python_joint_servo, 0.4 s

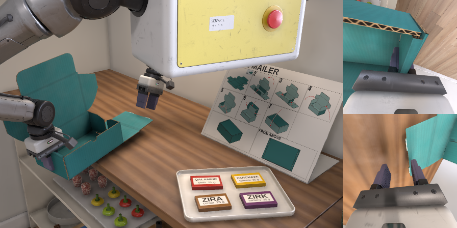R joints 56 16 -79 55 87 -68 5, 568 -76 881, -18 35 -92, -41 82 40, 50. L joints 31 57 -74 102 52 -57 76, 376 307 832, 6 -11 -99, -45 88 -13, 9. Torso joints 500. Base. Camera -639 409 1402, 83 -40 -39, -44 -90 0
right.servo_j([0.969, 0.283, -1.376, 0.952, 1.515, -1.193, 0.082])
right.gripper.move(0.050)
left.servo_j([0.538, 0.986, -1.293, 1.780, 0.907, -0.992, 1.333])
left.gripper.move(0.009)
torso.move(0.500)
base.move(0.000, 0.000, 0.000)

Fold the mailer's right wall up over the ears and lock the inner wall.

right.servo_j([0.978, 0.308, -1.356, 1.027, 1.534, -1.215, 0.120])
left.servo_j([0.488, 1.062, -1.289, 1.756, 1.066, -0.685, 1.168])
left.gripper.move(0.000)
torso.move(0.501)
